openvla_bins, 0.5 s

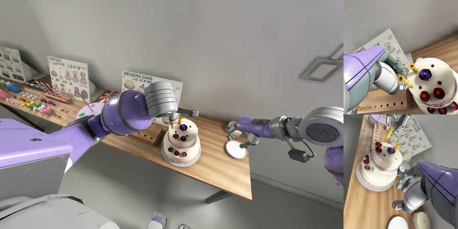R 247 101 434, 0 67 74, -64 -58 51, 30, tips 15 24 125, 23 69 125, 6 70 125, -10 40 66. L 3 22 480, 0 67 74, -13 74 -66, 10, tips 16 -34 124, 24 -59 125, 6 -58 125, -10 -43 55. Base. Head 20 48. Camera 636, 0 -67 -74

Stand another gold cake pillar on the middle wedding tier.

128 128 128 128 128 128 80 128 128 128 128 128 128 128 128 128 128 128 128 139 137 131 128 121 122 0 128 128 128 128 128 128 128 128 128 128 128 128 128 128 128 128 128
